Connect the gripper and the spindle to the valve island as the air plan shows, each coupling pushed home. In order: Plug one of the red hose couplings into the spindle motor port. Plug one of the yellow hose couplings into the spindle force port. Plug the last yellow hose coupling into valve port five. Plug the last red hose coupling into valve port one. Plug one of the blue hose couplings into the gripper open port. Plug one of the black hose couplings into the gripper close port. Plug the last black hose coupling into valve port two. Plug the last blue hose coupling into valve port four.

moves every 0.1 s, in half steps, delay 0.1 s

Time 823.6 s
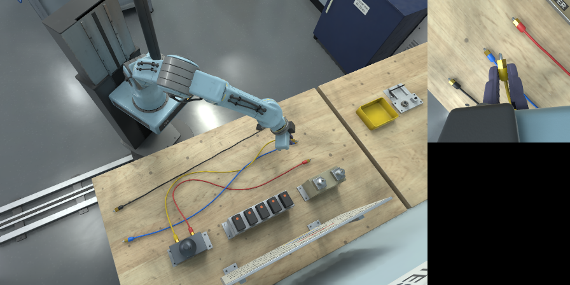C564 R574723359559580490484500401012e477635365

R430502472501526501500
R442502472499522501500
R457500477499514501500e500476544
R471502483501510501500e503490527
R477504481501510501500e519490545
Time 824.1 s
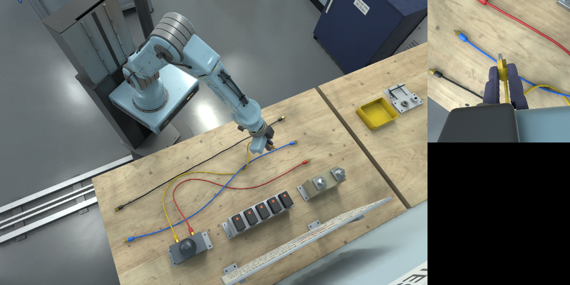C564 R555723351555581478463500407012e475622383

R481500488499508501500e521492549
R477498483499508501500e511494536
R474500481500510500500e503496521
R467500473500514500500e502494514
R447500451500522500500e498494510
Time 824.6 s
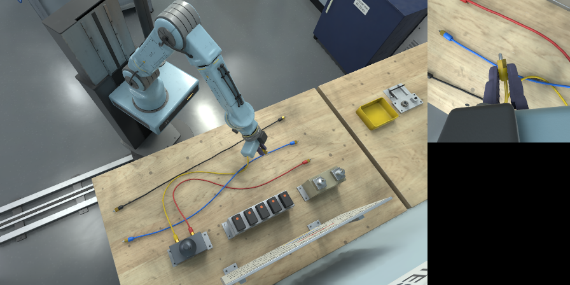C564 R549723347552581473454500411012e478621392

R432500432500528500500e493496501
R427500421500530500500e489498488
R430500418500530500500e487500477
R430500415500530500500e484502471
R433500412499530501500e483506464
